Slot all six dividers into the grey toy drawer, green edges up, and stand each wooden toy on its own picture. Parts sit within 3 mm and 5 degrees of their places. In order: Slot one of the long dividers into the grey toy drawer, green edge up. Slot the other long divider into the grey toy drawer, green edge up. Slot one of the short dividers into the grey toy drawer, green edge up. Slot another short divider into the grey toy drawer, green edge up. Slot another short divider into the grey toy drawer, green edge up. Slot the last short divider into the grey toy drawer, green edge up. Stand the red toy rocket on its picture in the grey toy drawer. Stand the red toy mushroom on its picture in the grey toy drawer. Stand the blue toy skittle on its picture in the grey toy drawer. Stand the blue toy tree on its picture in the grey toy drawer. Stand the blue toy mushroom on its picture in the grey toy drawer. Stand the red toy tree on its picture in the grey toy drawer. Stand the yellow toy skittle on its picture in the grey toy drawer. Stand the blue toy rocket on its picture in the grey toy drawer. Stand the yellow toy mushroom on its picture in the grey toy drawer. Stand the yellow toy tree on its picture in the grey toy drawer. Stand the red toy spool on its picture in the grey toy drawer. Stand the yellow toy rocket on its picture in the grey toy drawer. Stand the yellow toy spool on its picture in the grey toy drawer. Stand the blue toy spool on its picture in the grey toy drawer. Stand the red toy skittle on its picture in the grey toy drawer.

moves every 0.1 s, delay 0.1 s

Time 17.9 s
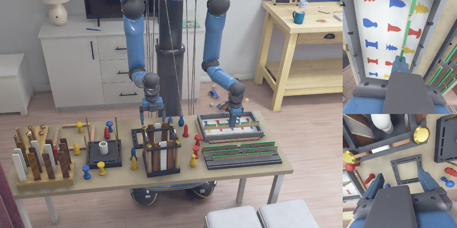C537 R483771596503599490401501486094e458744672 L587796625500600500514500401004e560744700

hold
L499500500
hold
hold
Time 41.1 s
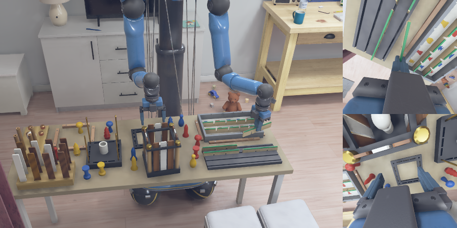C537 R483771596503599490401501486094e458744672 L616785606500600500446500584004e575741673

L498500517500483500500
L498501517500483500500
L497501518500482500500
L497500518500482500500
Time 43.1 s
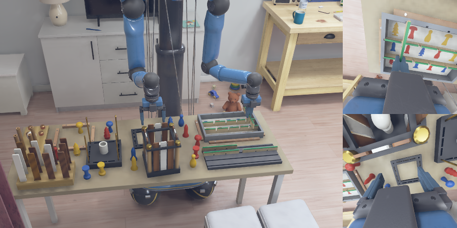C537 R483771596503599490401502486094e458744672 L611790638500600500401500486004e559744698

L500502500
hold
L500500500
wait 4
L500502500
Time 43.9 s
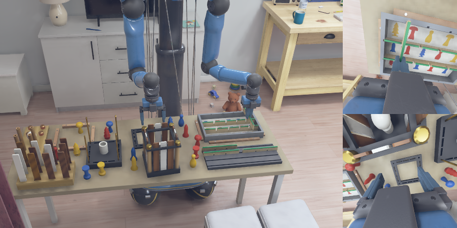C537 R483771596503599490401501486094e458744672 L611791638500600500401500486004e559744698

L499505500
L499506501
L500506501
L500505500
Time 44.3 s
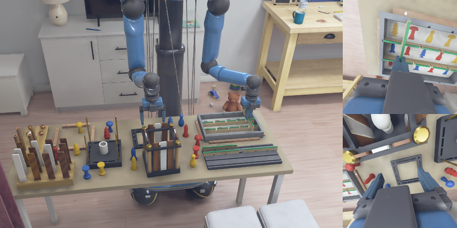C537 R483771596503599490401502486094e458744672 L610794638500600500401500486004e558744698

L500504500
L500504500
L500504500
hold
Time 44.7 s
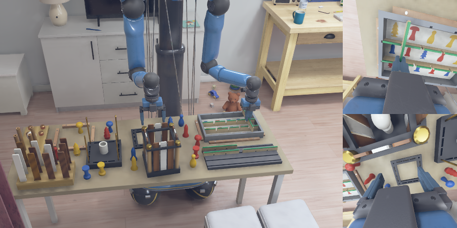C537 R483771596503599490401501486094e458744672 L610795638500600500401500486004e558744698

hold
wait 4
L500504500
L499508500
L499511500
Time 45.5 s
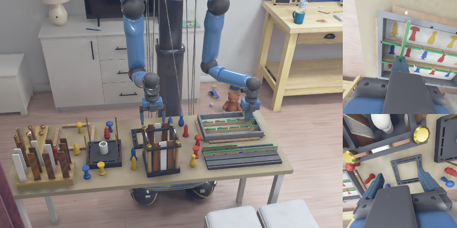C537 R483771596503599490401502486094e458744672 L610797638500600500401500486004e558744698

L500514500
L500514501
L500514501
L499512500
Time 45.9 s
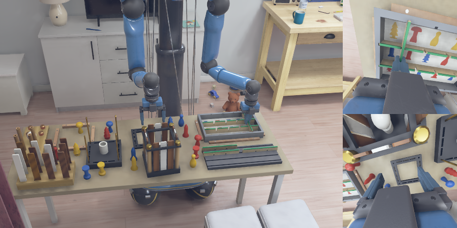C537 R483771596503599490401502486094e458744672 L610801638500600500401500486004e558744698

L499508500
L500505500
hold
hold
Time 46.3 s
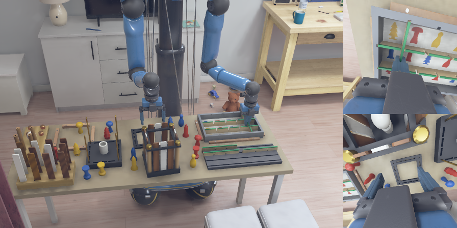C537 R482771596503599490401502486094e458744672 L610803638500600500401500486004e558744698

L501500500
hold
hold
hold
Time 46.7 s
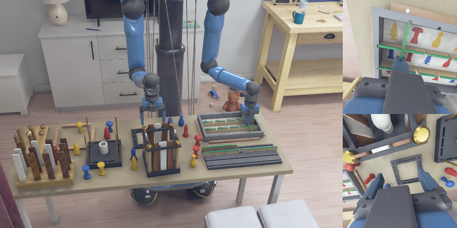C537 R483771596503599490401501486094e458744672 L611803638500600500401500486004e558744698

hold
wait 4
L500500500500500500517
hold
hold
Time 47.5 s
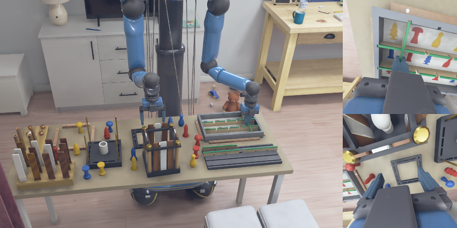C537 R483771596503599490401502486094e458744672 L611803638500600500401500486004e558744698

hold
hold
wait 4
L499502501
L499499501
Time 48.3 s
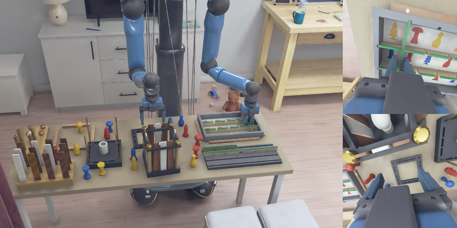C537 R483771596503599490401502486094e458744672 L611803638500600500401500486021e558744698

L499491500
L500479498500498500500
L501467494500495500500
L502467489500491500500
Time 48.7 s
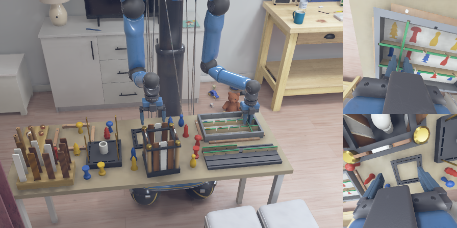C537 R483771596503599490401501486094e458744672 L610797638500600500401500484021e559744698

L503477483500486500500
L503487480500483500500
L503494478500482500500
L503500479500482501500
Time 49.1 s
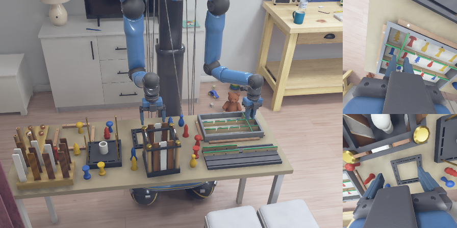C537 R483771596503599490401501486094e458744672 L612788630501600500407501463021e564744691

L503502479500483501500
L503503479500483500500
L503503479500482500500
L503503479500482500500
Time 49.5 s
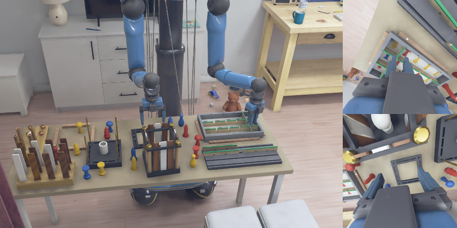C537 R483771596503599490401501486094e458744672 L613789621500600500420500439021e569744684

L503503479499482500500
L503504479499482500500
L503504479500483500500
L503503479500483500500
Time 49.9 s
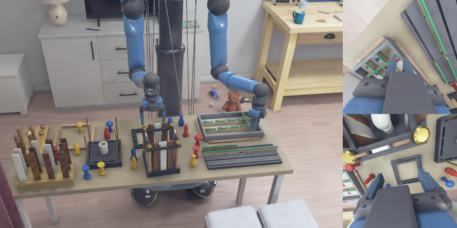C537 R483771596503599490401501486094e458744672 L614790612500600500438500422021e572743679

L503503479500482500500
L503503479500482500500
L503503479500482500500
L503503479499482500500
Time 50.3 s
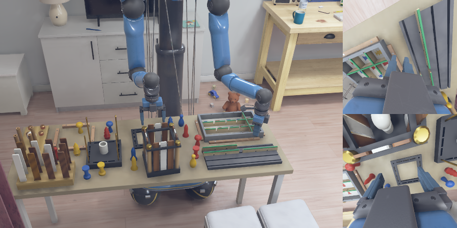C537 R483771596503599490401501486094e458744672 L616792603500600501461500408021e576741671

L502503479499483500500
L503503479500483500500
L503503479500482500500
L503503480500483499500
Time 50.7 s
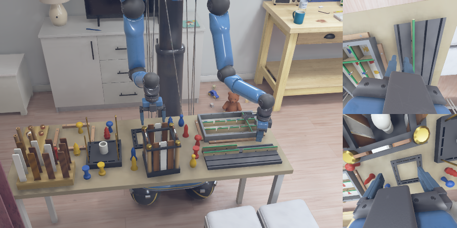C537 R483771596503599490401501486094e458744672 L617794592500600500490500400021e580737661

L502502482500486499500
L502501486499489500500
L501501491499492500500
L501501495500495500500
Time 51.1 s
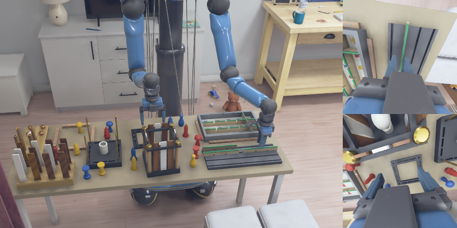C537 R483771596503599490401501486094e458744672 L618795585500600500511500401021e582734656

hold
L500500499500499500500
hold
hold
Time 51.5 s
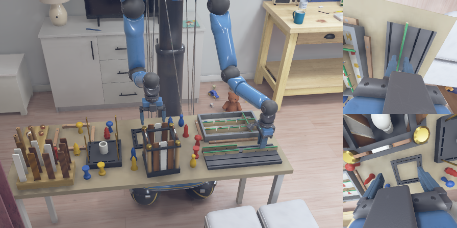C537 R483771596503599490401501486094e458744672 L619795584500600500514500401021e582734655

hold
L500505501
L500511501
L500516500
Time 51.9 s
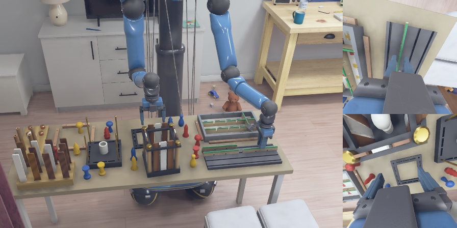C537 R483771596503599490401502486094e458744672 L619797584500600500514500401021e582734655

L500518499
L500513500
L500506500
hold
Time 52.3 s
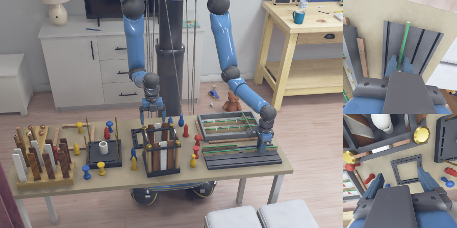C537 R483771596503599490401501486094e458744672 L619803584500600500514500401021e582733655

hold
hold
L500500500500500500479
hold
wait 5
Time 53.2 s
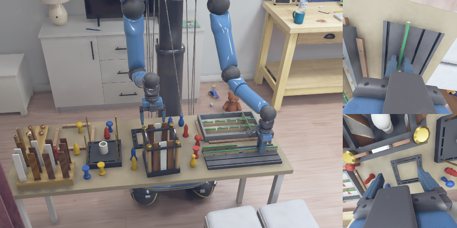C537 R483771596503599490401502486094e458744672 L619803584500600500514500401021e583733654

hold
hold
hold
hold
